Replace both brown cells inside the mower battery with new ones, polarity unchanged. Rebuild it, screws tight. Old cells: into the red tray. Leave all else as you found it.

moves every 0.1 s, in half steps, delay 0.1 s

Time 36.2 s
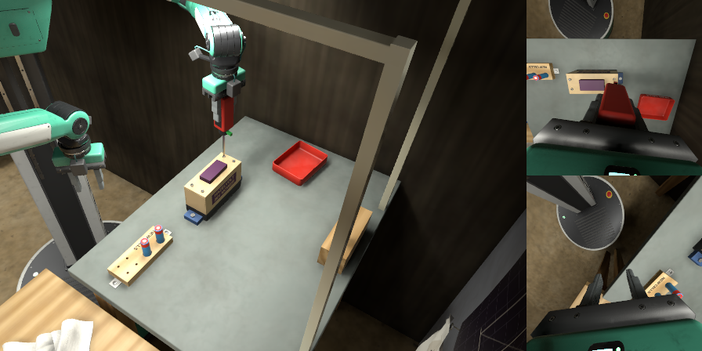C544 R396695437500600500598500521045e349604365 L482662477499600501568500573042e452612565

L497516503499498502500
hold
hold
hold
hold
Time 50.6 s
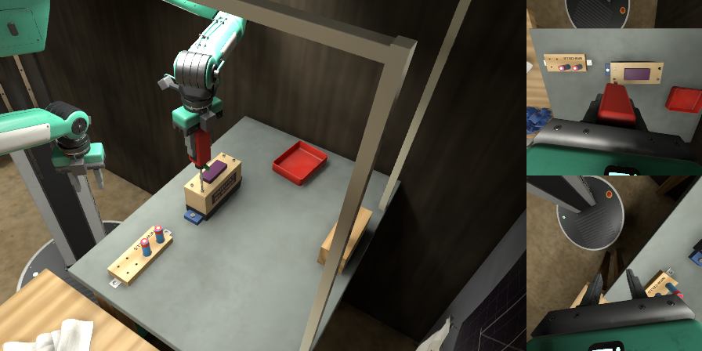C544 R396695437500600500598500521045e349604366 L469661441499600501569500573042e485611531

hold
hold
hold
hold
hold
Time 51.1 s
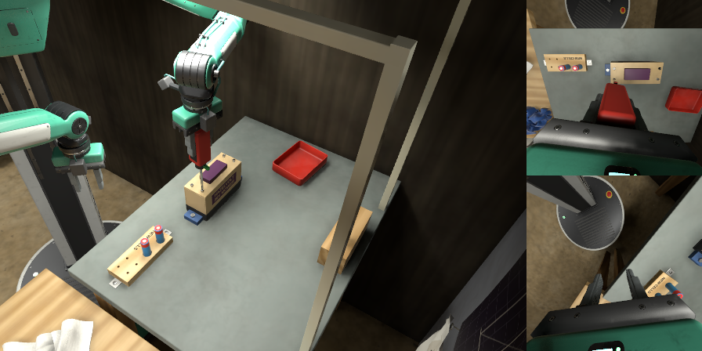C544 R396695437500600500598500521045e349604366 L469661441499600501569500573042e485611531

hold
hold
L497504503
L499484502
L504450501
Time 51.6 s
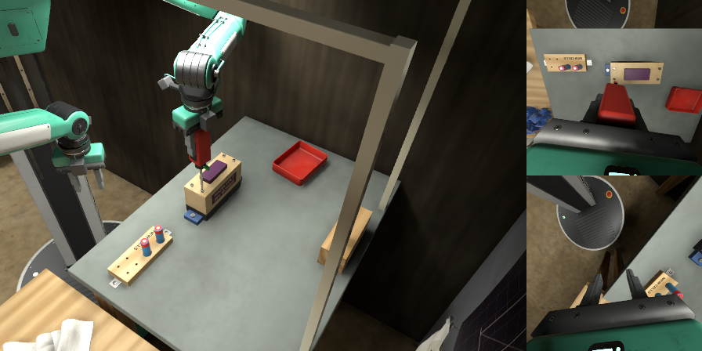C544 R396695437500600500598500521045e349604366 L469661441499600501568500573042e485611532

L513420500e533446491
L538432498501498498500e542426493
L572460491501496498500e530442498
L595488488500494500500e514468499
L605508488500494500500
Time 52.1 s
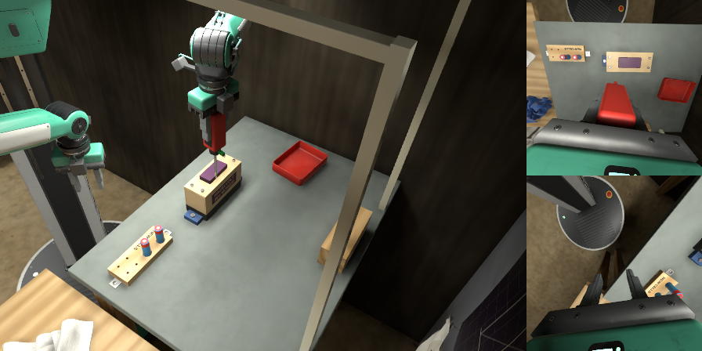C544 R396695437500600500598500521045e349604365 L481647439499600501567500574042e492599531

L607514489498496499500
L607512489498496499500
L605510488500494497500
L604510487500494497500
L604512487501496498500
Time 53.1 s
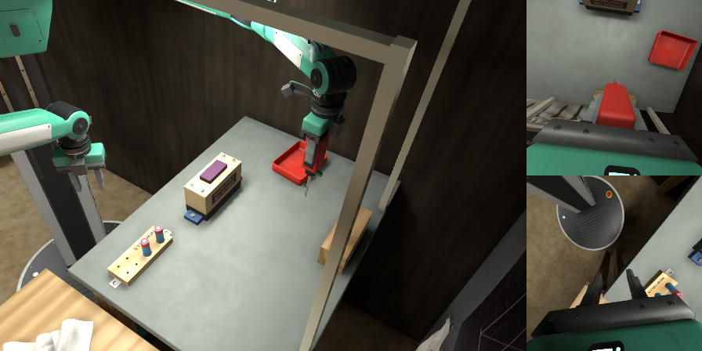C544 R396695437500600500598500521045e349604365 L541656432498600501559500581042e497601516

L605510485500494497500
L604510484
L591510487500496497500
L573510490
L543514494501498498500
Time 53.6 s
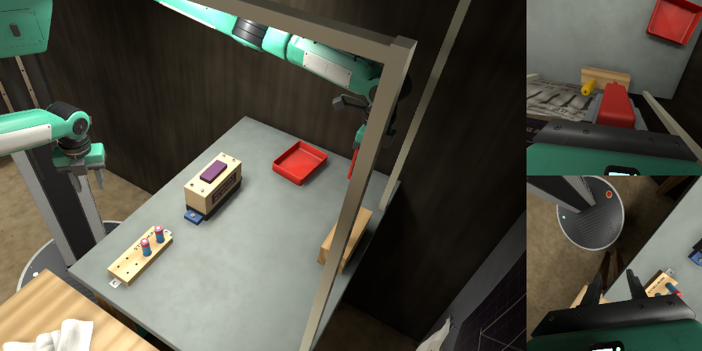C544 R396695437500600500598500521045e349604365 L569660429499600500555501583042e499604493

L515518497
L500512500
hold
L496494502
hold
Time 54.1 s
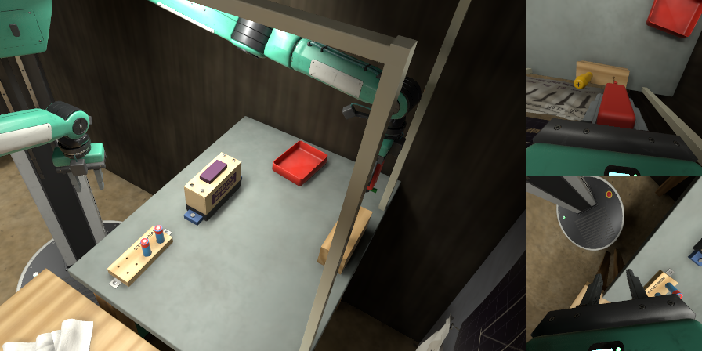C544 R396695437500600500598500521045e349604365 L573664428499600501555500584042e499604485

hold
hold
hold
L494492501
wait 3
L496508502
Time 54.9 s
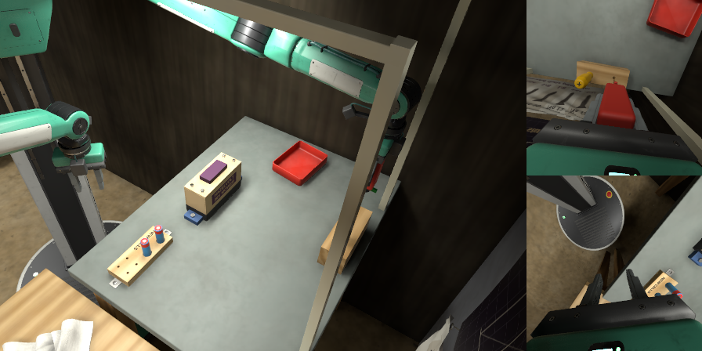C544 R396695437500600500598500521045e349604365 L573664428499600501555500584042e499604485

L496522502
L496528502
L496530502
L494540501498500499500
L493548502
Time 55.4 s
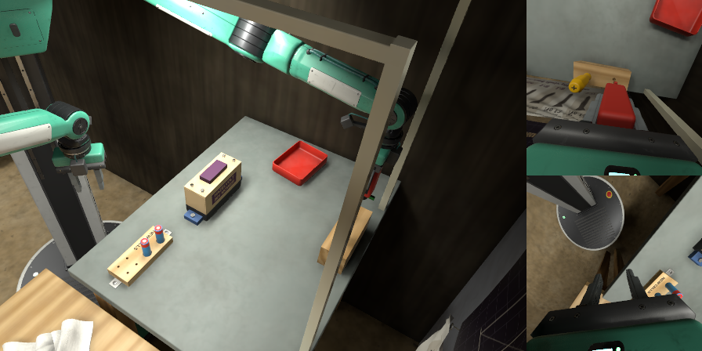C544 R396695437500600500598500521045e349604365 L574672428499600501555500584042e498606482

L495552503
L496550502
L496536502
L494522501
L495508503
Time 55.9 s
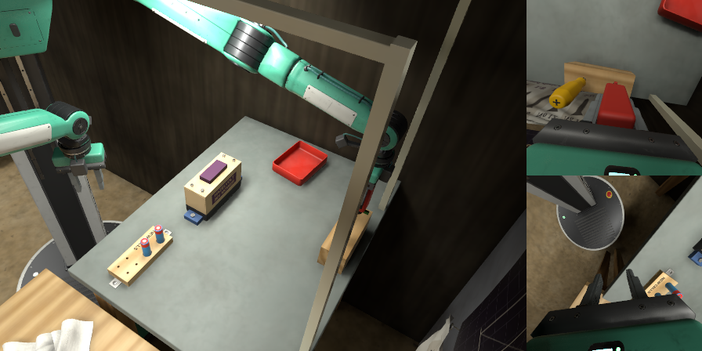C544 R396695437500600500598500521045e349604366 L574686428499600500555500584042e495609475

hold
hold
L496498502
L494500501501500498540
L494500501501500498540
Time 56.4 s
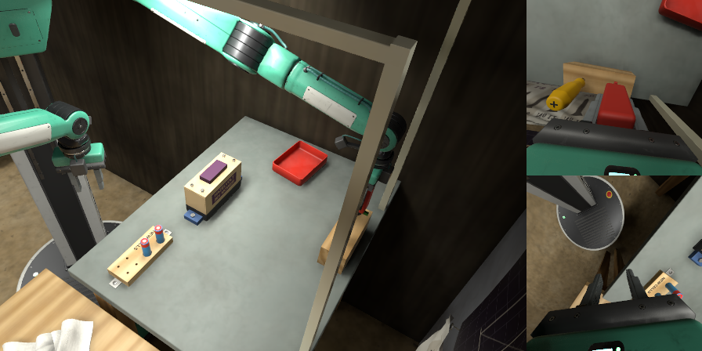C544 R396695437500600500598500521045e349604366 L573686428499600500555500584042e495609475

L496498502500500500540
L496494502500500500523
hold
L495496503
L495494503
L496480502
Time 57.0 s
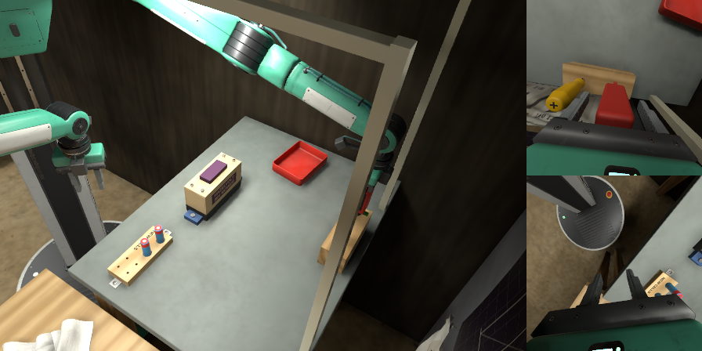C544 R396695437500600500598500521045e349604366 L573687428499600501555500584091e495609474

L496462502
L496434502
L492414504500498500500
L478420508500492500500
L460442514500484500500
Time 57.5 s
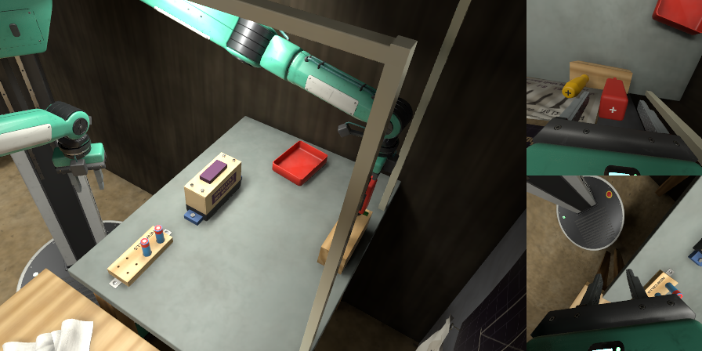C544 R396695437500600500598500521045e349604366 L573674428500600501554499584091e497607482

L439474520500474500500e497506573
L423500525499466502500
L415514528499462502500
L415518528500462500500
L413520527500462500500
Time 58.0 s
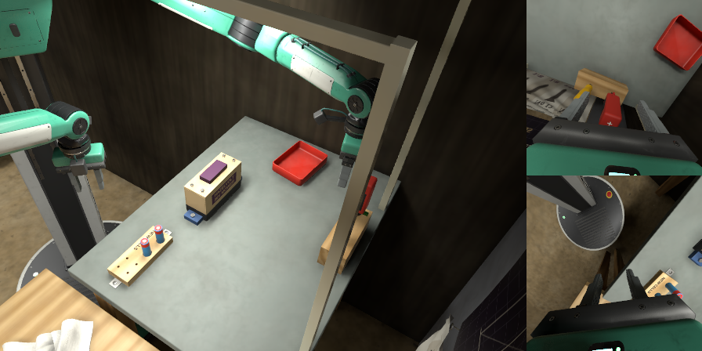C544 R396695437500600500598500521045e349604365 L557668433500600500532500595091e496609504

L413520527500462500500
L415518528499462502500
L415518528499462502500
L415518528502462501500
L413518527502462501500
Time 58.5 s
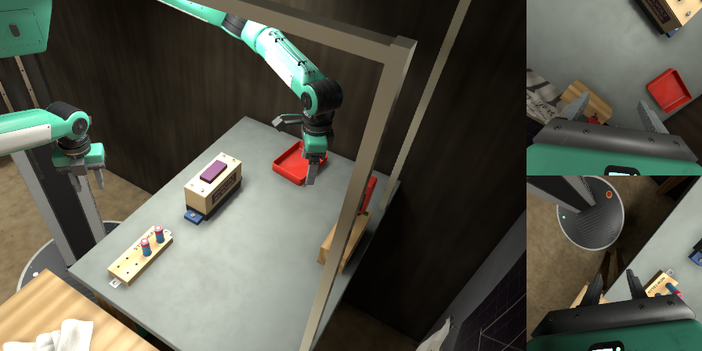C544 R396695437500600500598500521045e349604365 L535674440500600500497500600091e490611522

L413516527500462500500
L416516527500462500500
L416516527500462500500
L416518527500462500500
L414518526500464500500
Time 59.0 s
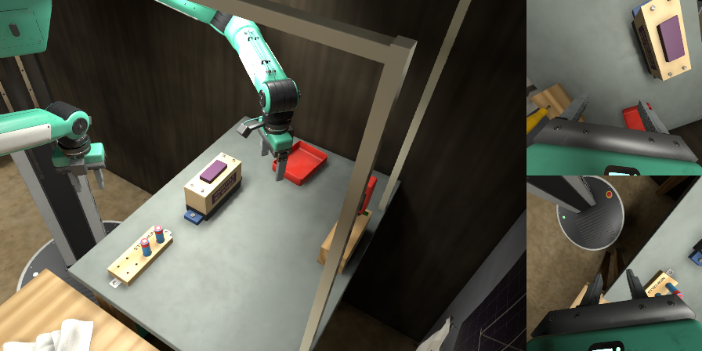C544 R396695437500600500598500521045e349604365 L512679447500600500461500592091e480615535

L416516527500464500500
L416516527500462500500
L414518526502462501500
L417516525500464500500
L420514525500466500500
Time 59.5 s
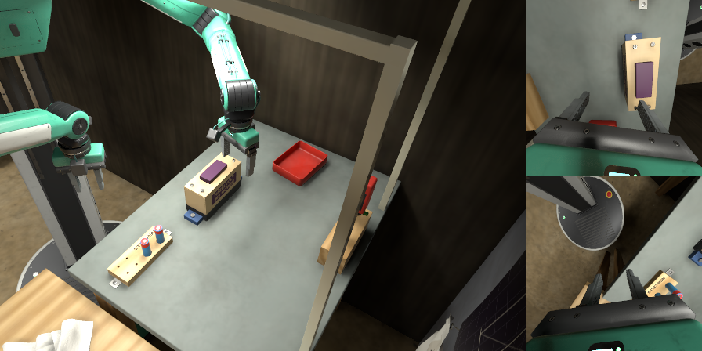C544 R396695437500600500598500521045e349604365 L490684454500600500432500573091e466624544

L434514521500472500500
L450514516500478500500
L470520509500488500500
L486526504503494500500
L494516501
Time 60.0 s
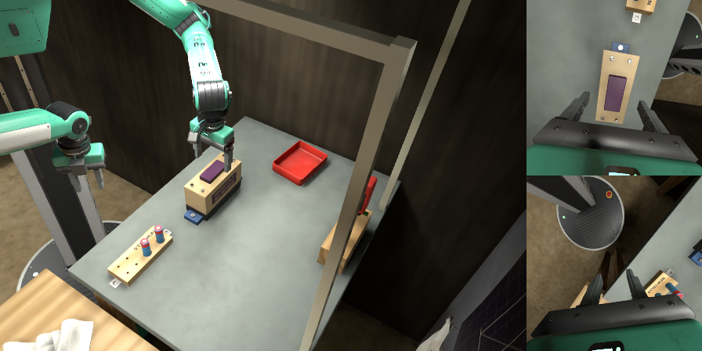C544 R396695437500600500598500521045e349604366 L474690459500600500416500555091e451631549

L497504500500500500500
hold
hold
hold
hold
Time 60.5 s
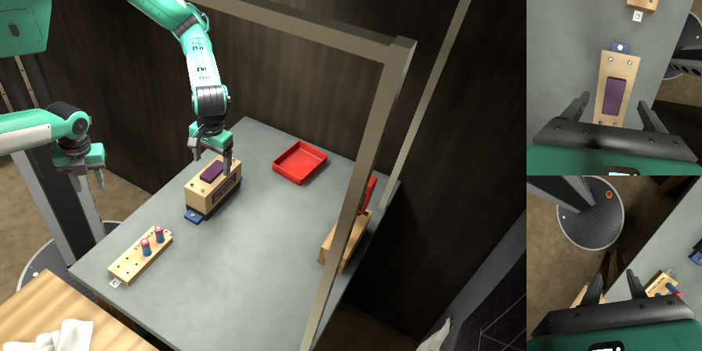C544 R396695437500600500598500521045e349604366 L474691459500600500416500554091e451631549

L499498502
L502500501
hold
hold
hold
L496512502500500500520
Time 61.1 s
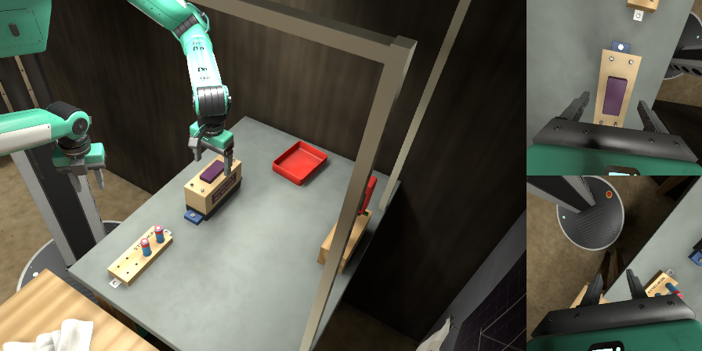C544 R396695437500600500598500521045e349604366 L475692459500600500416500554091e451631549

L496528502498502499500
L497546500
L497556500500500500500e493512489
L497548500
L497530500
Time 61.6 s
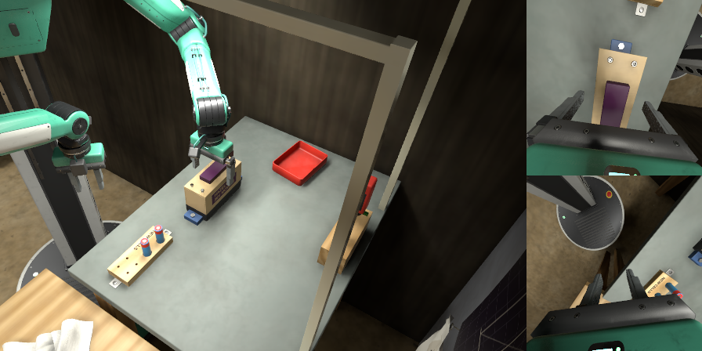C544 R396695437500600500598500521045e349604365 L474701459500600500416500555110e449633548

L496512502
L496502502
hold
hold
L499498502500500500460
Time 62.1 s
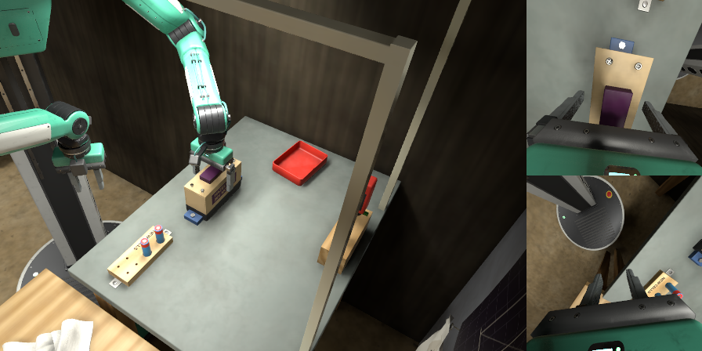C544 R396695437500600500598500521045e349604366 L474706459500600500416500555110e448634547

L499498502500500500460
L497498500500500500460
L497496500500500500460
L497496500500500500490
L497498500498500499490
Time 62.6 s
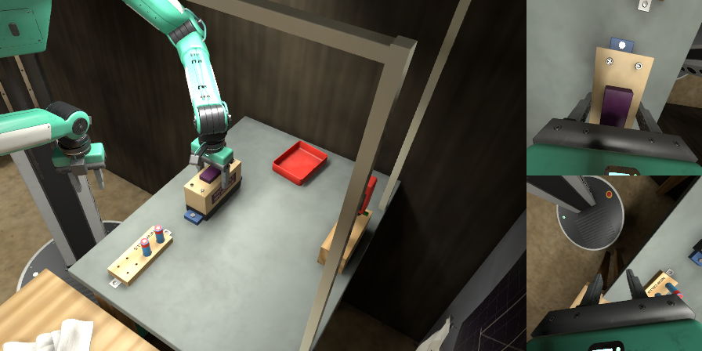C544 R396695437500600500598500521045e349604366 L474706459500600500416500555074e448634547

L497498500498500499490
L497498500500500500500
L499494502
L499488502
L497478500
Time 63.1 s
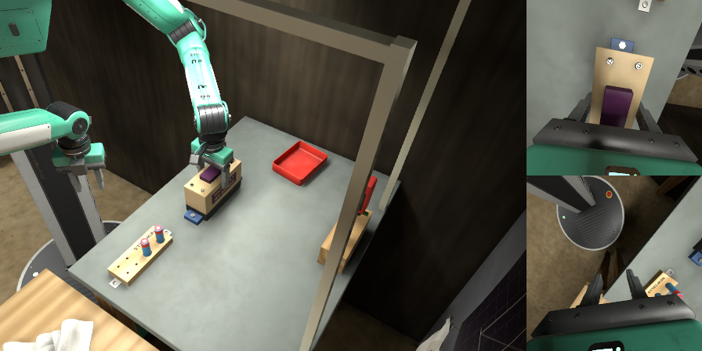C544 R396695437500600500598500521045e349604366 L475705459500600500416500555074e448634547

L497470500
L499454502
L500430500
L498412499e526480506
L497404497e532478503
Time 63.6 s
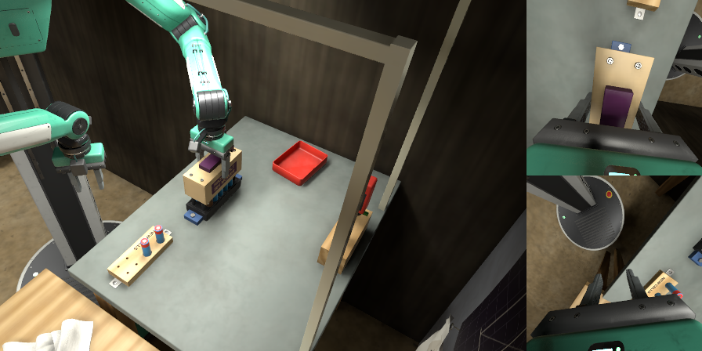C544 R396695437500600500598500521045e349604365 L475690459500600500416500555074e452630549

L499418479e535492482
L499446448e539514449
L499476419e540534419
L499502403e533542403
L498516398e524544395
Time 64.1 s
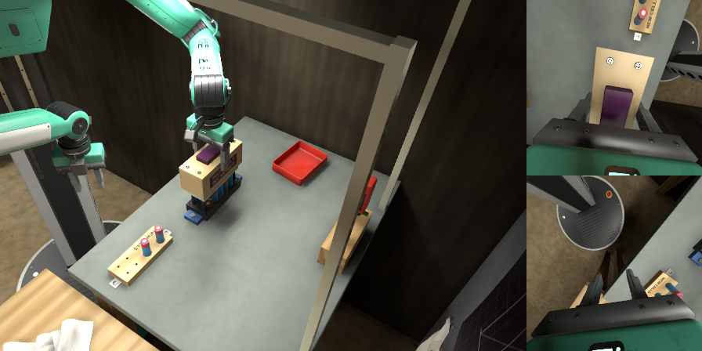C544 R396695437500600500598500521045e349604365 L475678446500600500416500555074e459633539

L497518397e515542396
L497522397e508538395
L497528399e501534398
L497534402e496528401
L497538402e492524403
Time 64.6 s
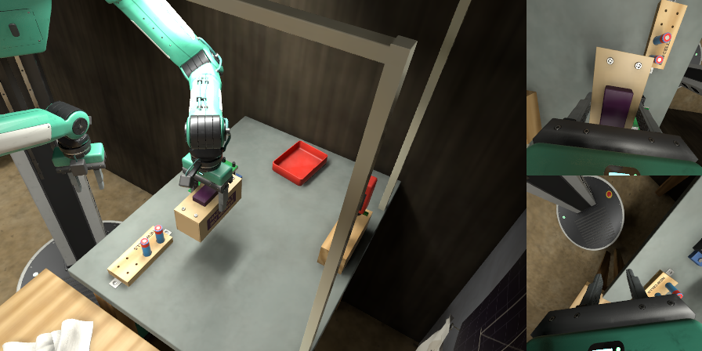C544 R396695437500600500598500521045e349604366 L475686417500600500416500554074e463644511

L499540403e489518403
L498542405e486514406
L497550412e484510412
L497564425
L498568449
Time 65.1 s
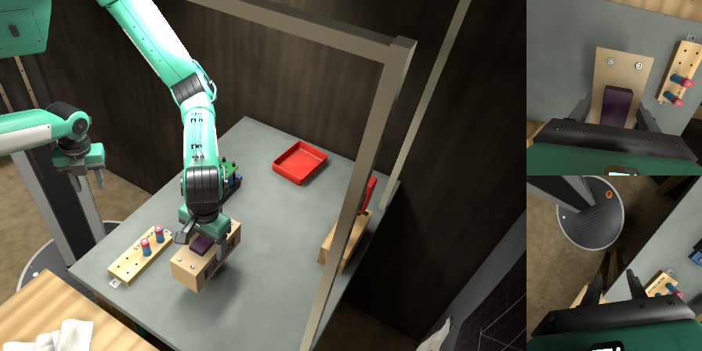C544 R396695437500600500598500521045e349604366 L475701389500600501416499554074e459649481

L496562476
L497548495
L497536503
L497522503
hold
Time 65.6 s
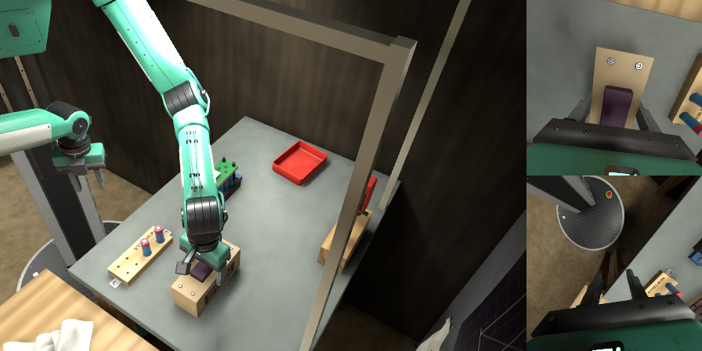C544 R396695438500600500598500521045e349604366 L475713386500600500416500554074e456650477

hold
hold
hold
L497502503500500500536
hold
hold
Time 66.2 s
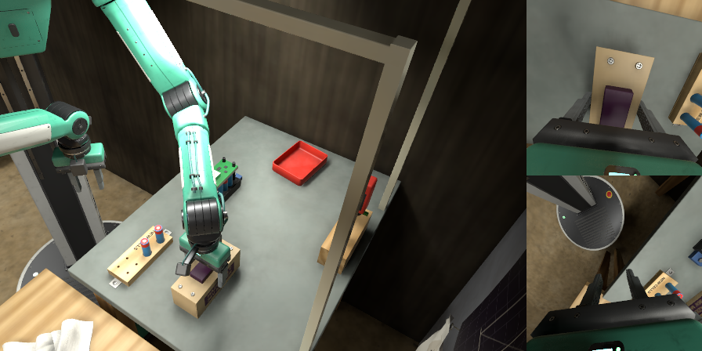C544 R396695437500600500598500521045e349604366 L475714386500600500416500555093e455650477

hold
hold
hold
L497490500
L497476500
L499452502
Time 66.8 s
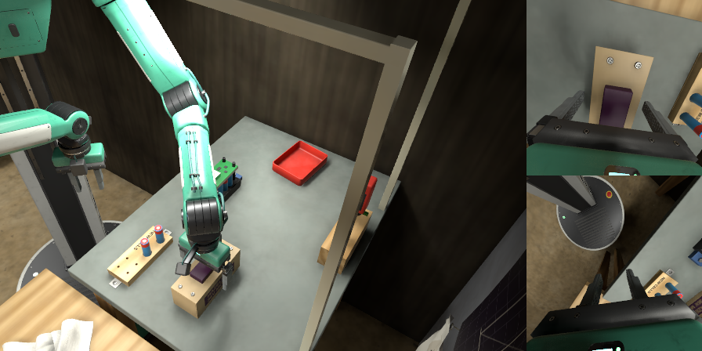C544 R396695437500600500598500521045e349604366 L475713386500600500416500554110e455650477

L497426503e520488504
L496418520
L499428548
L498452578
L498474597
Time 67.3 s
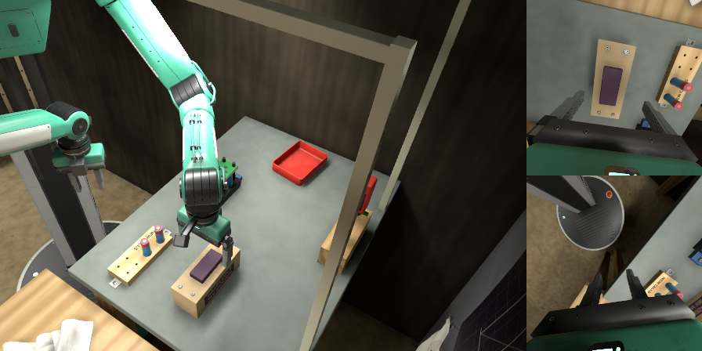C544 R396695437500600500598500521045e349604366 L476695393500600500416500554110e460648483

L498488607e510490599
L498494607e509484603
L498496607e503478603
L498496607e499472602
L496494606e496466603
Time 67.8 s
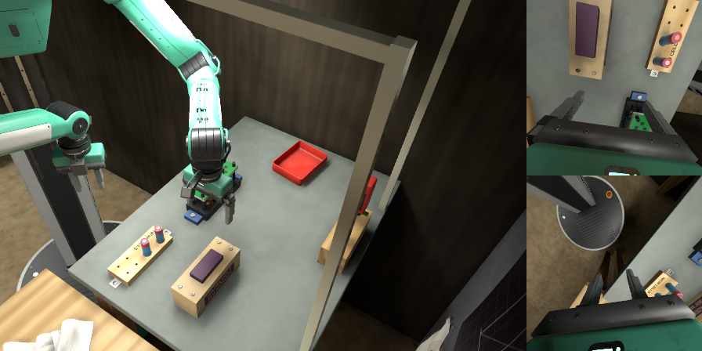C544 R396695437500600500598500521045e349604366 L475692421500600499416500555110e461645511

L495494607e495462601
L498494607e490456600
L498496607e484450598
L498508597e479456586
L498532578e474470564
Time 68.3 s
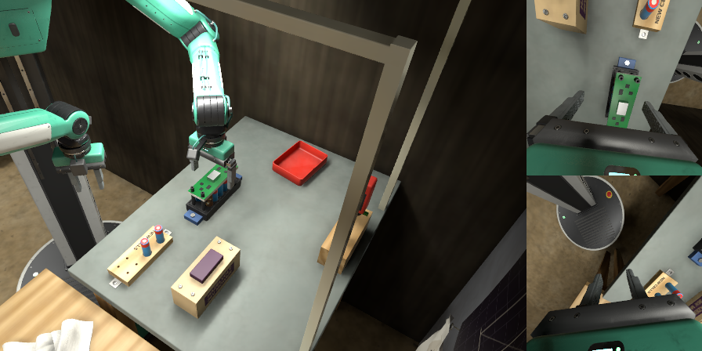C544 R396695437500600500598500521045e349604366 L475692450500600500416500555110e459633540

L497548552e475486537
L497552526e481502510
L498548509e487512497
L499536502e492512494
L497520500e497508495
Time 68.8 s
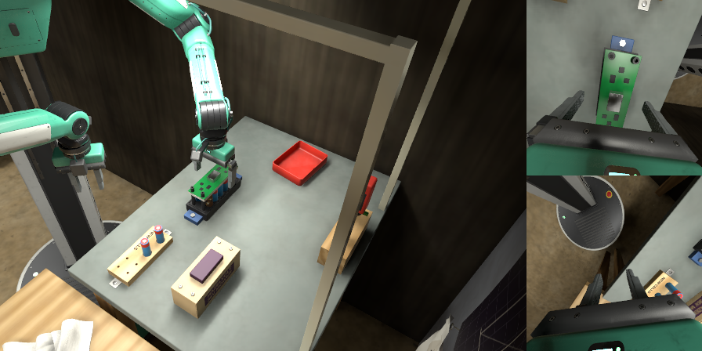C544 R396695437500600500598500521045e349604365 L475704460500600500416500555110e453630548

Le500504497
hold
hold
L497498500500498500460
L497498500500498500460
L497498500500500500460
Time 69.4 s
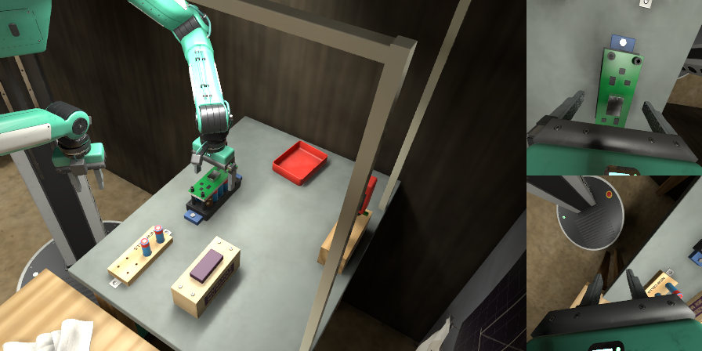C544 R396695437500600500598500521045e349604365 L475706460500600500416500554106e452631548

L497498500498500499460
L499498502498500499460
L499498502500500500490
L497494500500500500490
L496488502500500500490
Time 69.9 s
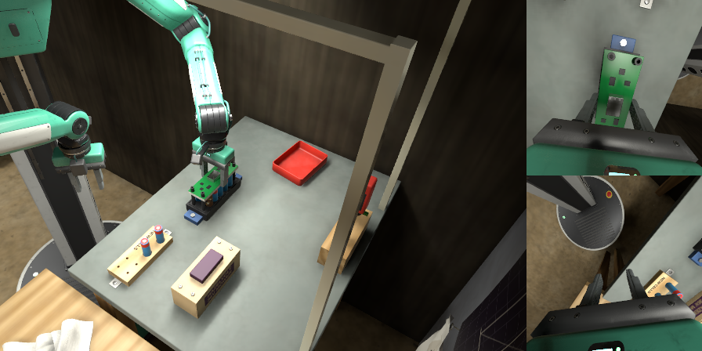C544 R396695437500600500598500521045e349604365 L475706460500600500416500554057e452631548

L496478502
L497468500
L499454502
L499442502
L511444493e525484497
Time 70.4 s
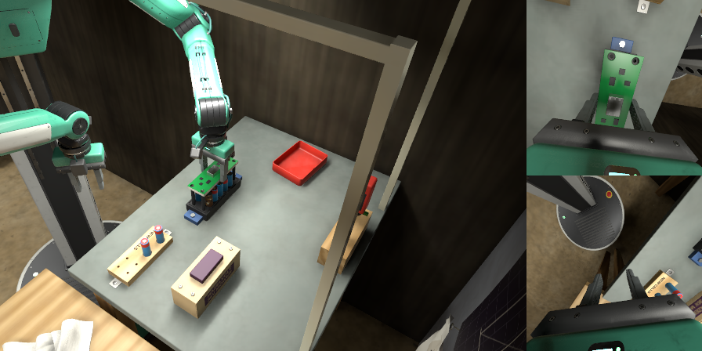C544 R396695437500600500598500521045e349604365 L475699460500600500416500554057e453629549

L531458484e534490484
L553482473e538500466
L572512463e538512451
L580536459e534518443
L577548460e528522440
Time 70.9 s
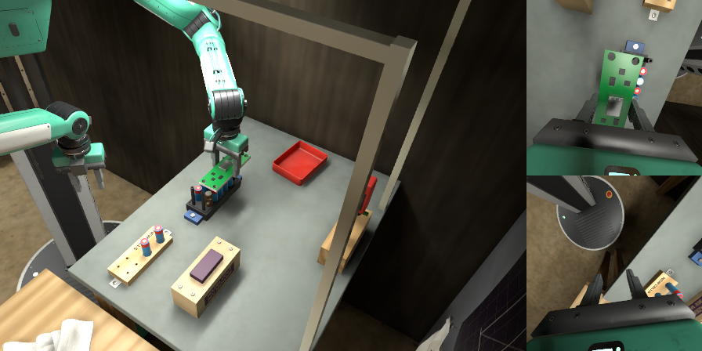C544 R396695437500600500598500521045e349604365 L486693454500600500416500554057e461628543

L572554463e524524439
L568558465e519524436
L561566470
L547578477
L528576484
